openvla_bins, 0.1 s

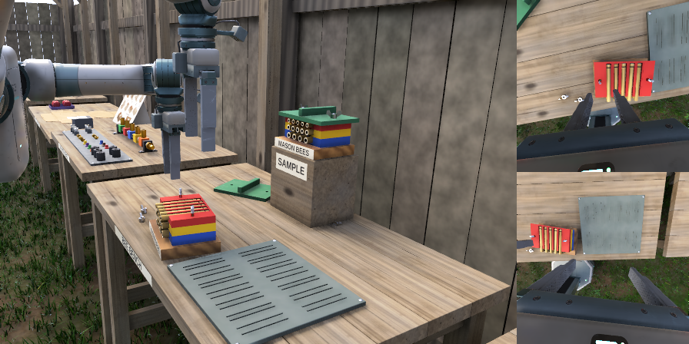R -115 -68 860, -2 96 28, 35 27 -90, 128. L -232 0 1190, -2 96 27, 47 25 -85, 50. Base. Camera 495, 2 -96 -28

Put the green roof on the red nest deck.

128 128 128 128 128 128 255 136 124 146 128 121 126 99 128 128 128
